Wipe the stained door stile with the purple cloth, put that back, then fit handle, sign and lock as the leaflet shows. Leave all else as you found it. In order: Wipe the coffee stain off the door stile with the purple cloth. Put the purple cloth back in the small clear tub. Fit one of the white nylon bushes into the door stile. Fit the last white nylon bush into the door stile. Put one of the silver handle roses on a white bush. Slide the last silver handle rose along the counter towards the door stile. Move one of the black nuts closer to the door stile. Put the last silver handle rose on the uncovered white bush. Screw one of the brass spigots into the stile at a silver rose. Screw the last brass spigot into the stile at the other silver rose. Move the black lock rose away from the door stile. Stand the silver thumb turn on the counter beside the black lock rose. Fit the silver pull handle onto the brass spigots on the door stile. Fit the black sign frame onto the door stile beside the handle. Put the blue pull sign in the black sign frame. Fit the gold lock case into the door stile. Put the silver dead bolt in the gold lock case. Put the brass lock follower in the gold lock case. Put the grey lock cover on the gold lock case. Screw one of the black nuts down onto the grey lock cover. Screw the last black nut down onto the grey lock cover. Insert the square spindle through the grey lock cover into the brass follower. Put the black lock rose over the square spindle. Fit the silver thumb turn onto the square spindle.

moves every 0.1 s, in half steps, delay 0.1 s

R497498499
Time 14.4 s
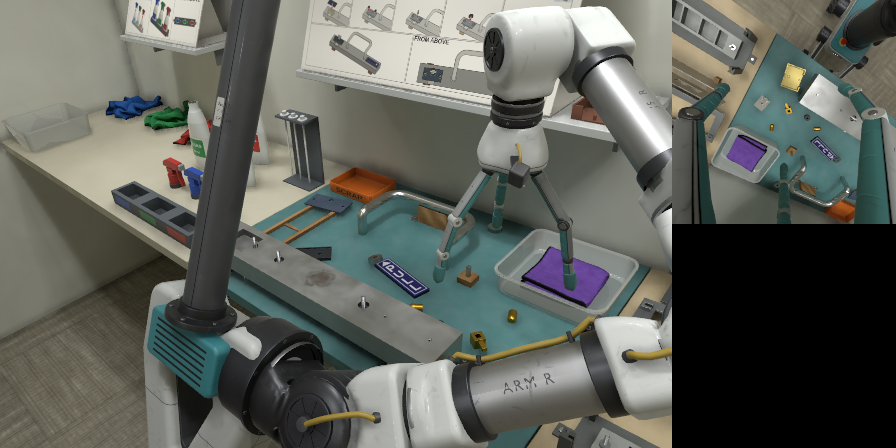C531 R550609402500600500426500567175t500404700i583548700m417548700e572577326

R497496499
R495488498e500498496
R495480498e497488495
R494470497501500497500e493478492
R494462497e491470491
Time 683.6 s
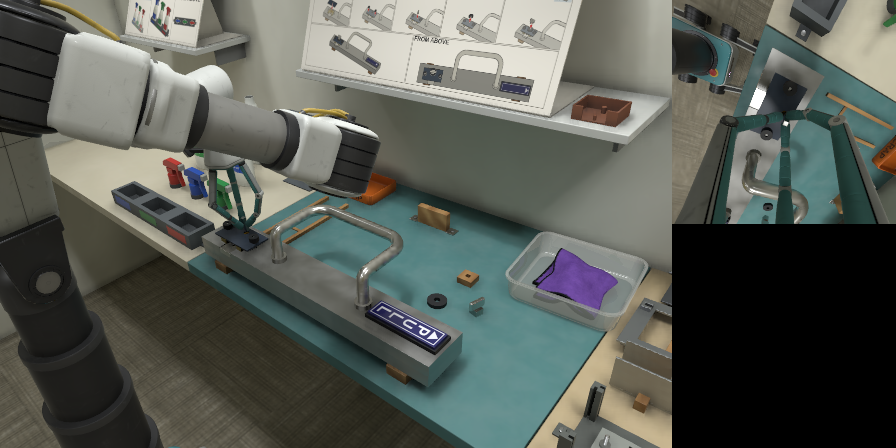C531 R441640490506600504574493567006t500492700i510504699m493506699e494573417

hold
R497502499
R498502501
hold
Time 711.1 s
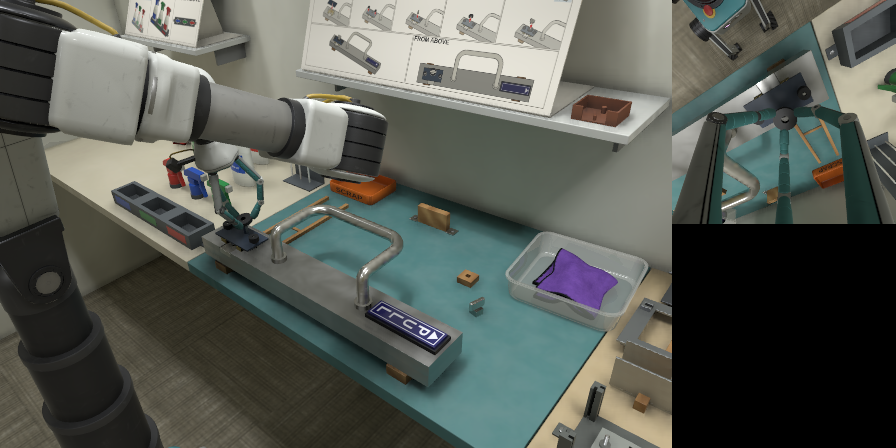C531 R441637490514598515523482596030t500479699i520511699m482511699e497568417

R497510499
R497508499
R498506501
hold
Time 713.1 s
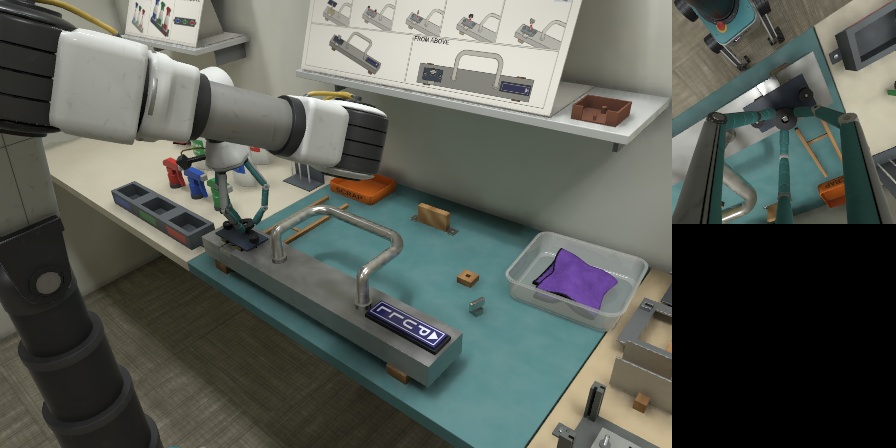C531 R442640491506600506524493597030t500479699i520511699m482511699e498567418

hold
R498502501496500505500
R499504503490500507500
R499508503489500508500
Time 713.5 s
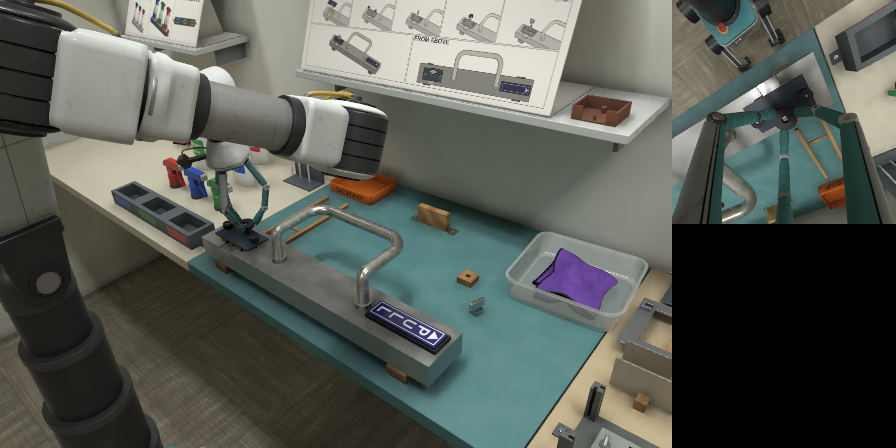C531 R442640491504600505524494597030t500479699i520511699m482511699e498567418

R498512501492500507500
R497516499
R497516499
R497512499498500501500
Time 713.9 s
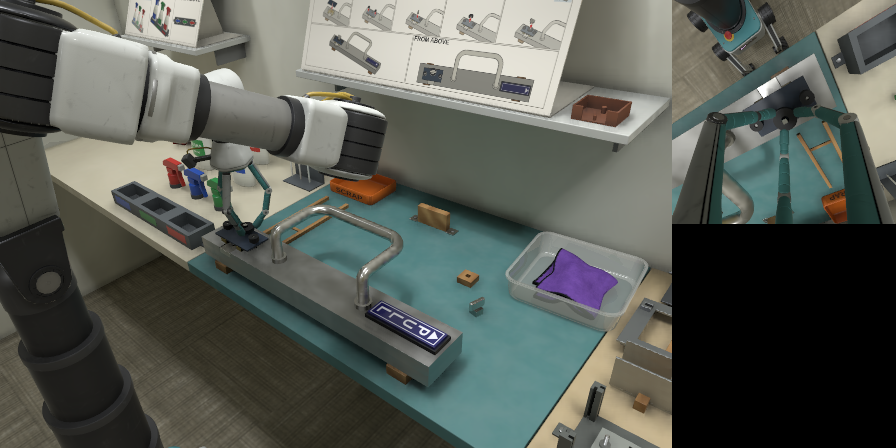C531 R442643491501600501524499597030t500479699i520511699m482511699e497567418

hold
R497500499t501509497m515493495
hold
hold
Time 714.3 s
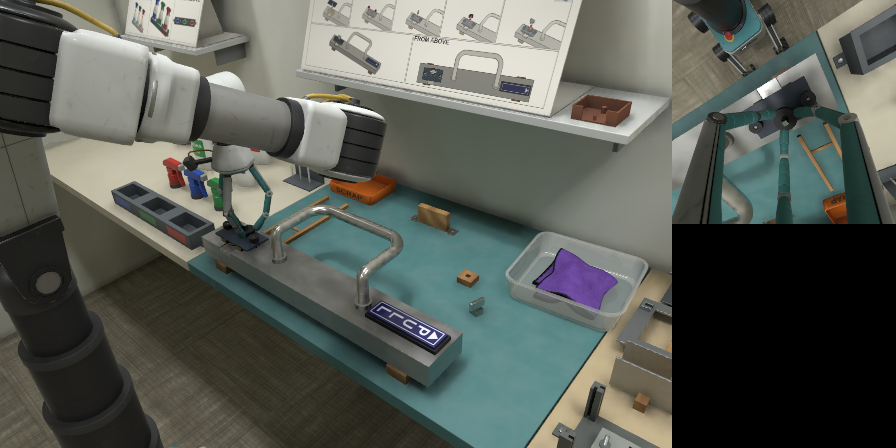C531 R442644490500600500524500597030t500479699i520512699m482511699e497568418

Rt500505499i491495497m507497498
R497496499t500500501i499500500m500501500
Rt500499500i501501500m499501500
Rt500499500i501501500m499501500
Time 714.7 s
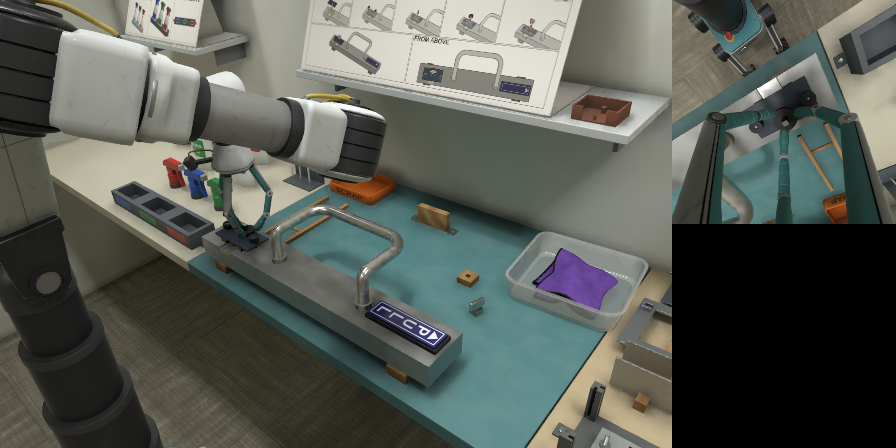C531 R442644490500600500524500597033t500478699i521512699m480512699e497568418

Rt500498500i501501500m499501500
Rt500497500i502501500m498501500
Rt500493500i505503500m495503500
Rt500494500i504502500
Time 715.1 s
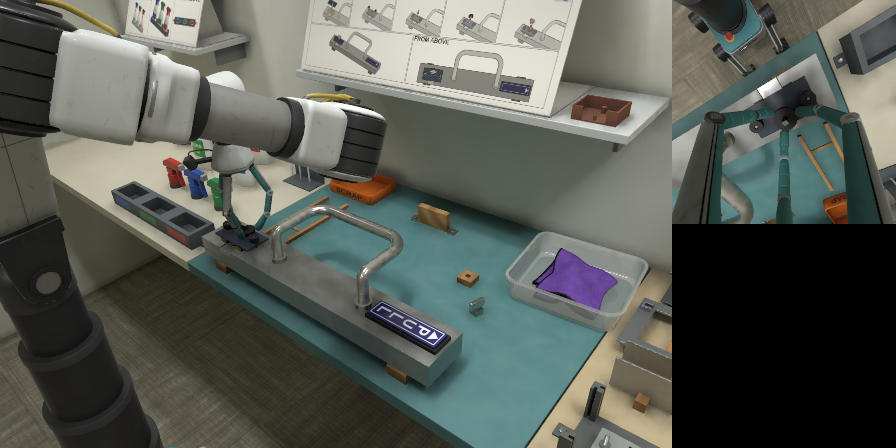C531 R442643490500600500524500597041t500474699i524514699m477514699e497568418

R498496501t500496500m496502500
R498490501
R498474501t500499500
R497452499
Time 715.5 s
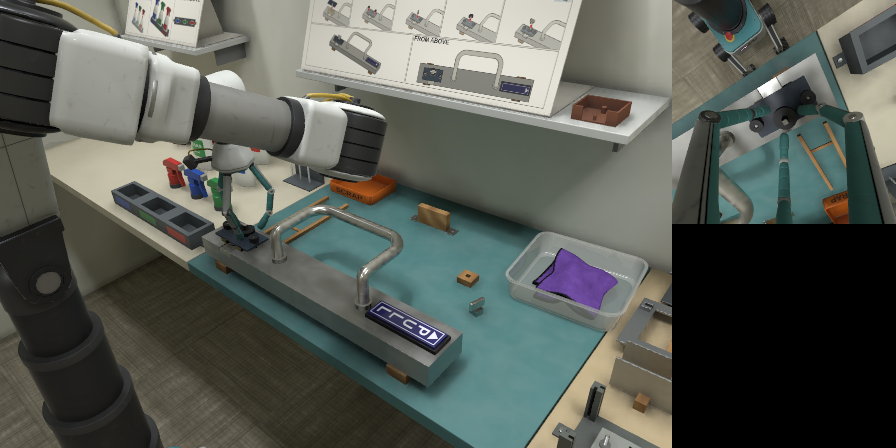C531 R442642491500600500524500597048t500470699i526515699m474516699e497567418

R501418497
R512396493500498500500
R543402479500492500500e540442474
R577426462500484500500e553444442
